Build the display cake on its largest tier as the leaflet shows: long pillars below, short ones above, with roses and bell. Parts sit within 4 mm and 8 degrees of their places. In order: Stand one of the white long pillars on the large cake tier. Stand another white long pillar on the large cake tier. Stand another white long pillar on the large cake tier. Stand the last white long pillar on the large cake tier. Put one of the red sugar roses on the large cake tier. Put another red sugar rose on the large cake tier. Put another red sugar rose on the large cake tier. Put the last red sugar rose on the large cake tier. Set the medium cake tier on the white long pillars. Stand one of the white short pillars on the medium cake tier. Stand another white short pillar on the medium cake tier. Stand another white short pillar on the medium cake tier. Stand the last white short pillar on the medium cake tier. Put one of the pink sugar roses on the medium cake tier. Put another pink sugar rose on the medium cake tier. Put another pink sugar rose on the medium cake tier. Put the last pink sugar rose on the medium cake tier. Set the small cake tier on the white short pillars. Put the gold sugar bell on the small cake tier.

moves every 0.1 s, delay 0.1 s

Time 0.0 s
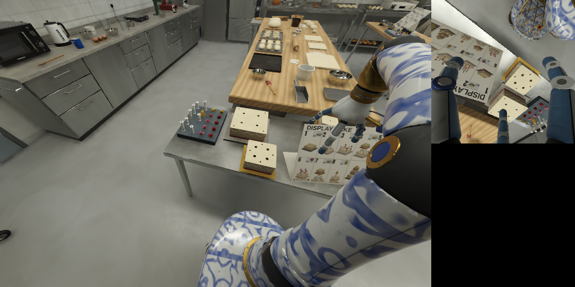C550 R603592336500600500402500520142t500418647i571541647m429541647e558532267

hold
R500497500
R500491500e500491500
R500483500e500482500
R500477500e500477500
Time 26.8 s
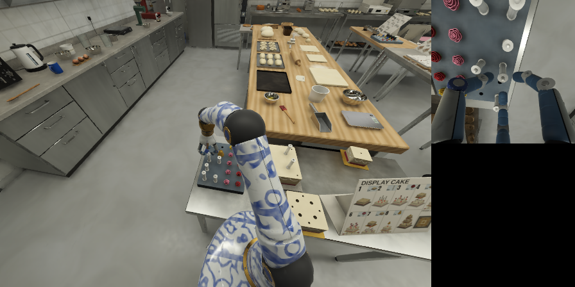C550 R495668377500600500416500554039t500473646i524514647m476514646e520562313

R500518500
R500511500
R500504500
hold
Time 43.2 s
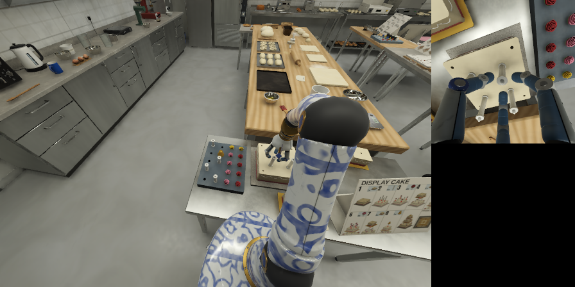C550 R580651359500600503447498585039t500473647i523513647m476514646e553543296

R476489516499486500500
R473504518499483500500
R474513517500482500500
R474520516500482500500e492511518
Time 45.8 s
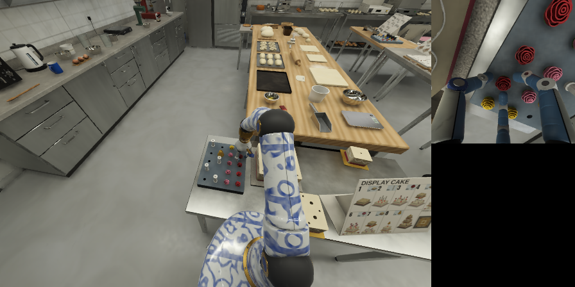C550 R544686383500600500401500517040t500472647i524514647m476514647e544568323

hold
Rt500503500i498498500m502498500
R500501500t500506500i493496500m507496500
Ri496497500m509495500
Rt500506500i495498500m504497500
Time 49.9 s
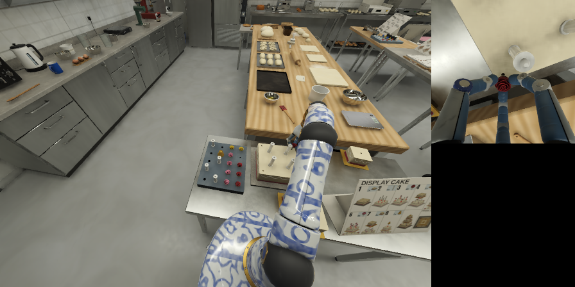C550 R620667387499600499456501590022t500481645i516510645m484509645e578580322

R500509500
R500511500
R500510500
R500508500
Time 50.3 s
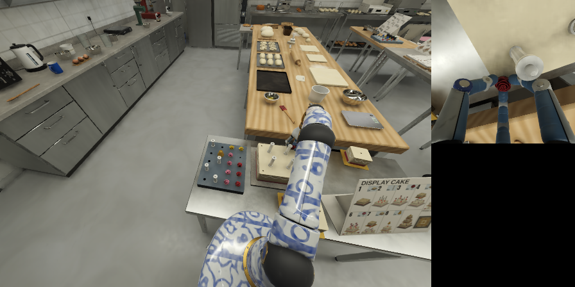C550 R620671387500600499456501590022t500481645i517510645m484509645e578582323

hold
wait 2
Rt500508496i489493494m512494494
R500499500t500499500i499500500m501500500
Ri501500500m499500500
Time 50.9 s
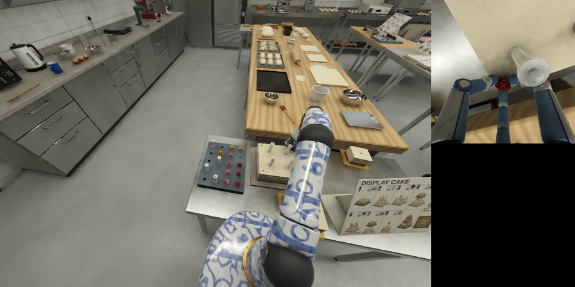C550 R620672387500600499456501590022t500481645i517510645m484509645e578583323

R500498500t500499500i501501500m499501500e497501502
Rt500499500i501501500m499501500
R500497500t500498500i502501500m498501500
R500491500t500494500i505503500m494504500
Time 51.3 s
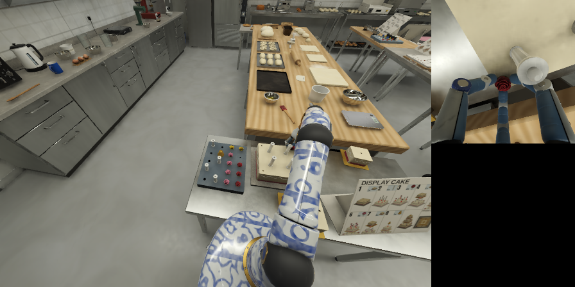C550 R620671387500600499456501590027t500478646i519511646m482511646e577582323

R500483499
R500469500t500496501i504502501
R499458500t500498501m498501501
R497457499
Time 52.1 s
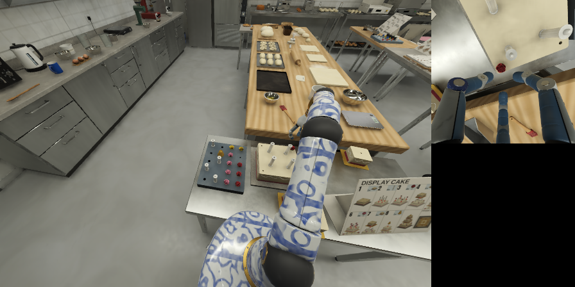C550 R616649386499600499454500589040t500472647i525514647m476514647e573571318

R449497487500493500500
R448498486500491500500
R447499486500490500500
R448501487500490500500
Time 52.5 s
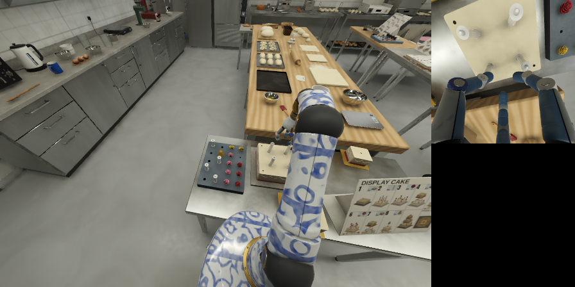C550 R593647380500600500443500582040t500472647i525514647m476514647e559554310

R449504487499490500500
R451511487499490501500e478490492
R453520488500491501500
R456527489500492500500
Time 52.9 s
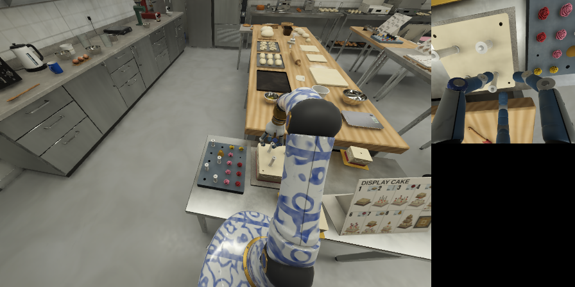C550 R573649376500600500433500574040t500472647i525514647m476514647e551550306

R459532490500493500500
R460535490500494501500
R462535490500494501500
R465534491500495500500
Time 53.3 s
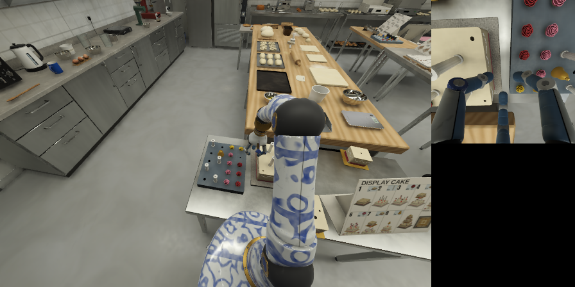C550 R555663371500600500425500566040t500472647i525514647m476514647e544550307

R468533492500496500500
R478526495500497500500
R488518497
R495509498
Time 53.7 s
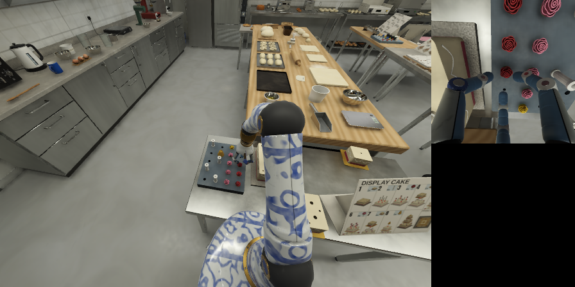C550 R541677368500600500421501561040t500472647i525514647m476514647e538556312

hold
hold
hold
R501508501
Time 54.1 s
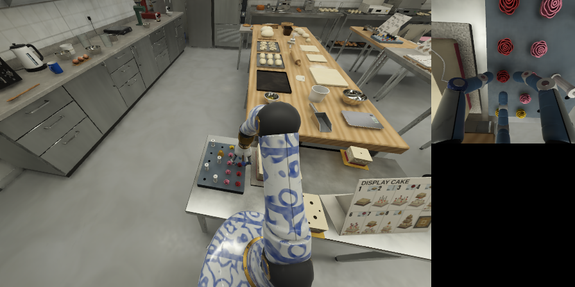C550 R540679368500600500421500561040t500472647i525514647m476514647e538556313

R501516501
R501516501
R500512500
R500507500
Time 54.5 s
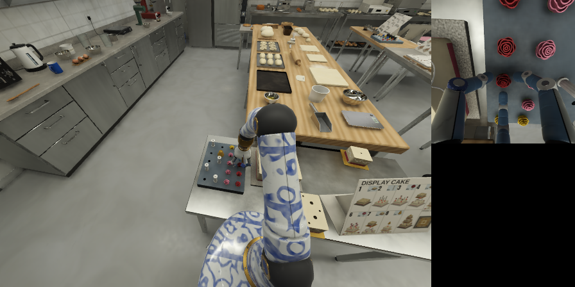C550 R541684368500600500421500561040t500472647i525514647m476514647e538559315

hold
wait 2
R500500500t500505500i495497500m505497500
R500501500
Rt500506500i495497500m505497500
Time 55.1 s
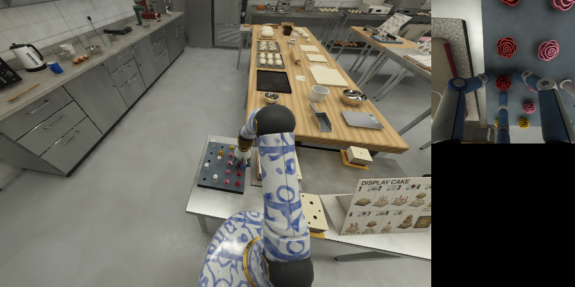C550 R541686368500600500421500561039t500473647i524514647m476514647e538560316

R500501500t500505500i495497500m505497500
R500500500i498499500m502499500
R500498500t500506497i492495496m508495496
R500492500t500512494i484491491m515491491
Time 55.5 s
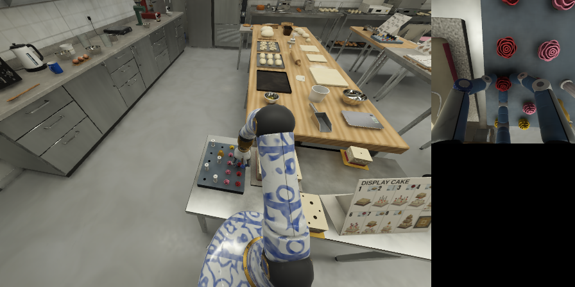C550 R541686368500600500421500561026t500479647i519511647m482511647e538560316

R501483499t500517492i478487487m522487487
R504471498m520489488
R508461497t500513494i484490491m517491491
R517458494i484490491
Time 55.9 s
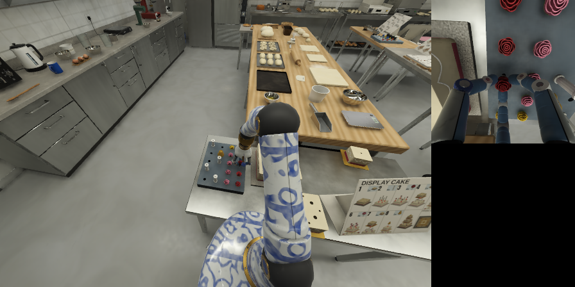C550 R542677368500600500421500561022t500481646i516510646m483509646e540553310

R526459491t500515493i481489489m519490489
R533461489t500517492i479487488m522488488
R535463489500499500500t500518491i478487487m523488487
R536464488
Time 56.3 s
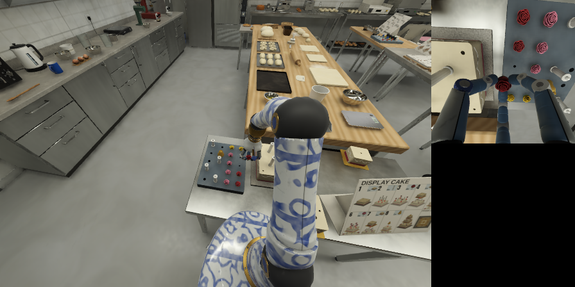C550 R551661364500600500421500561022t500481646i516510646m484509646e544546302

R537465487
R539469487499500500500e509490482
R542474487
R545482485
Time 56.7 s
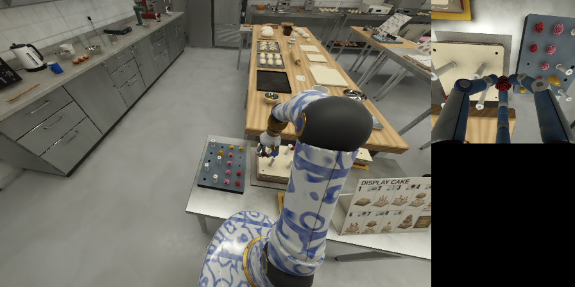C550 R570645358500600501420499561022t500481646i516510646m484509646e551539290

R548489484
R549495484t500515493i482488489m520490489
R549500484t500513494i484489491m518491491
R546505485500499500500t500512495i485490492m516492492
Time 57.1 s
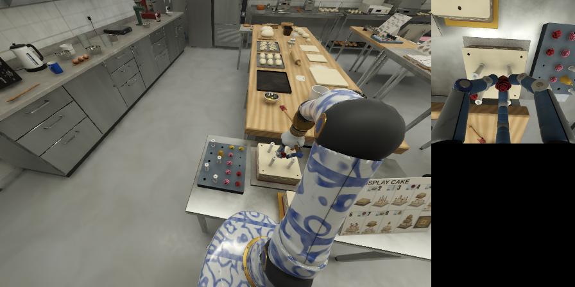C550 R588641352500600500420499561022t500481646i516510646m484509646e555538288

R544510485
R539519487t500512494
R534529489500500499500
R521536493t500515493i483489490m518491490
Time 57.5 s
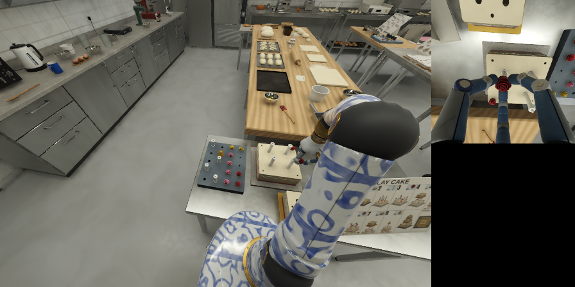C550 R608647344499600500420499560022t500481646i517510646m484509646e566542291

R510539497t500516492i480487488m521489488
R503532499t500518491i478486486m523488486
R500521500
R499511500
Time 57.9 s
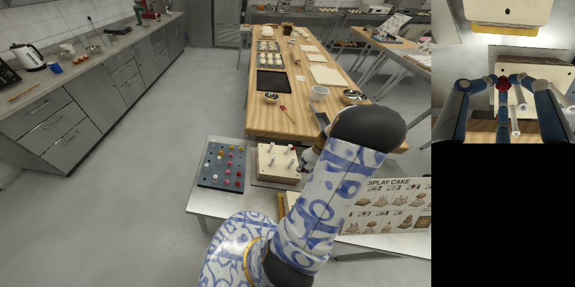C550 R613661343499600500420500560022t500481646i517509646m484509646e570546296

Rt500513494i485490491m516492491
Ri485490492m515492492
hold
R500500500
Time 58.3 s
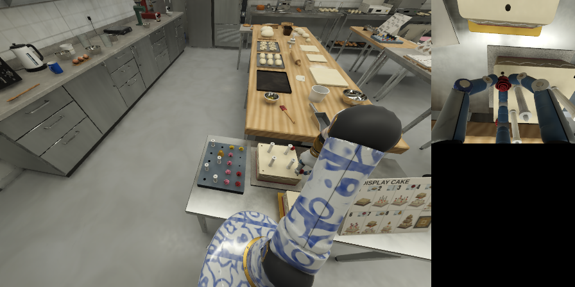C550 R613664343500600500420500560022t500481646i517509646m484509646e570547297

R501503500500500499500
R501507500
R500509500
R500509500
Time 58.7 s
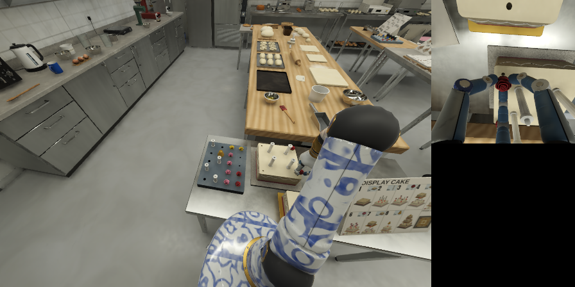C550 R613666343501600500420501560022t500481646i517509646m484509646e571548298

R500510500
R500511500
R500509500
R500507499
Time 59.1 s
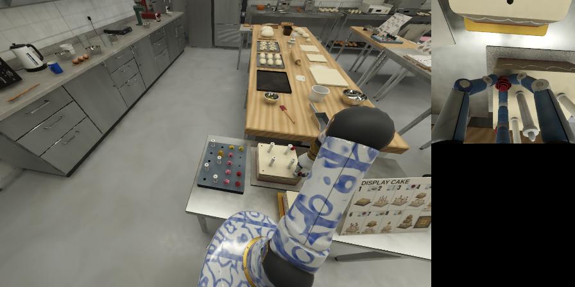C550 R613670343501600500420501560022t500481646i517509646m484509646e572550300

R500505499
hold
hold
R500499501t500510495i487492493m513493493
Rt500503499i495497498m504498498
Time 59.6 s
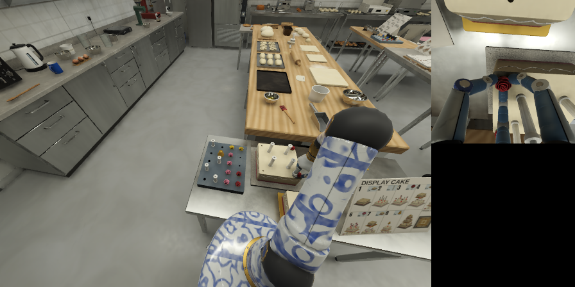C550 R613672343501600500420500560022t500481646i517509646m484509646e573551301

R500498500t500499500i501500500m499500500
Rt500499500i501501500m499501500
R500498500t500498500i502501500m499501500
R500497500t500498500i502501500m499501500
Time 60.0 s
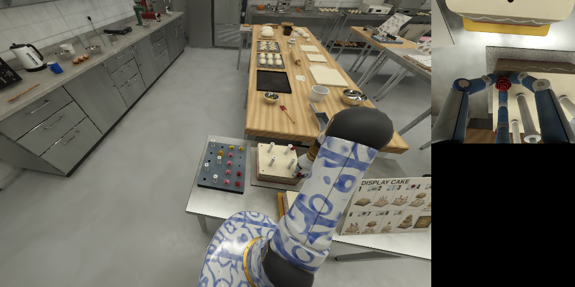C550 R613671343501600500420501560027t500478646i519511646m482511646e572551300

R500491500t500495500i505503500m495503500
R500482499t500495500i505503500m494503500e491493495
R500467499t500496500m495503500e487487489
R499456500t500497500e487483482
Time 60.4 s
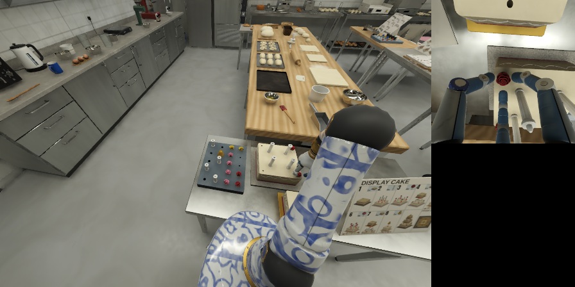C550 R613663343501600500420501560038t500473646i524513646m477513646e569547297

R496456500
R490464501499500500500
R475478504
R460491505
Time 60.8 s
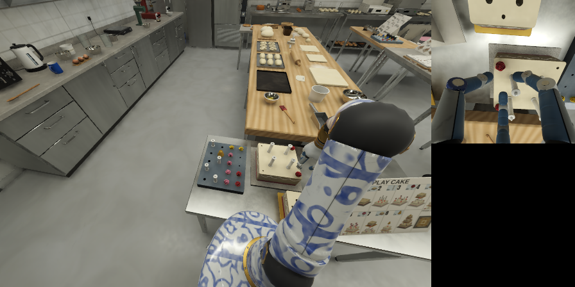C550 R610648343501600500420501560040t500471646i524514646m476514646e565542291

R450498506
R446500506
R444501506500499501500
R445503506
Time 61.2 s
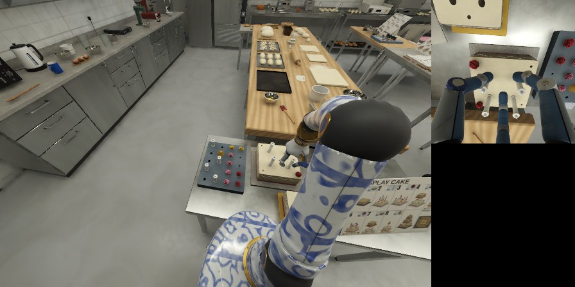C550 R588647346501600500420501560040t500471646i524514646m476514646e556538287

R448509506
R452518506
R455527505
R457533505500499501500
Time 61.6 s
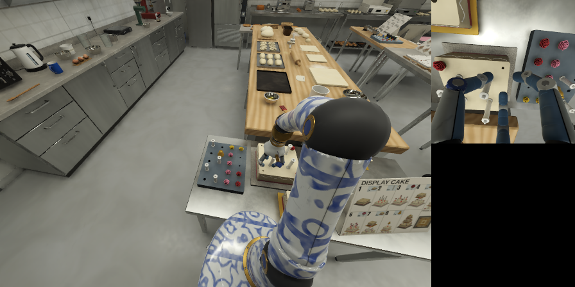C550 R566653349501600500419501559040t500471646i524514646m476514646e549538288

R459536505
R460536505
R461535505
R463533504e480517522
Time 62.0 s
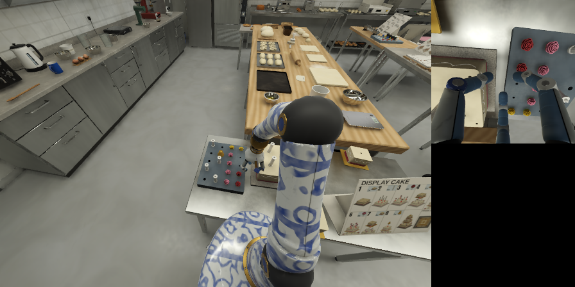C550 R548669352501600499419501559040t500471646i524514646m476514646e544543297

R472526503e483514517
R482517502e490510511
R492508501e496505505
hold
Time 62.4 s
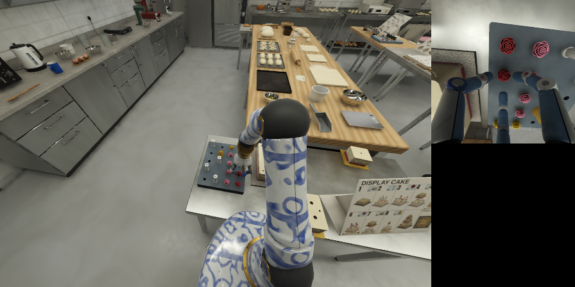C550 R537679353500600500419500558040t500471646i524514646m476514646e536549305

hold
hold
hold
R501508499
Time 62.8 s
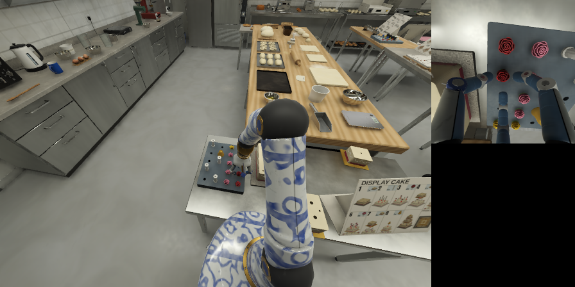C550 R537679353500600500419500558040t500471646i524514646m476514646e537549305

R501515499
R500516500
R500513500
hold
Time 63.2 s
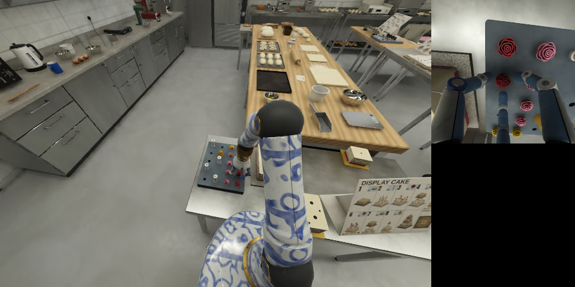C550 R537685353500600500419500558040t500471646i524514646m476514646e537553309

R501502500
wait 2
R500500500t500502500i498499500m502499500
R500501500t500508500i493496500m507496500
Rt500502500i498499500m502499500
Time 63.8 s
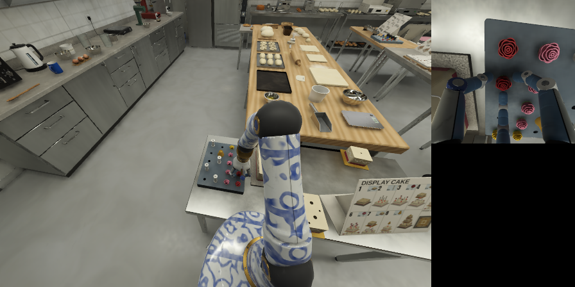C550 R538686353500600500419500558036t500474646i523513647m478513646e537553310

R500501500t500507497i490494496m510494496
R500500500t500503500i497499500m503498500
R500498500i497499501m503498501
R500491500t500501500i498499499m502499499
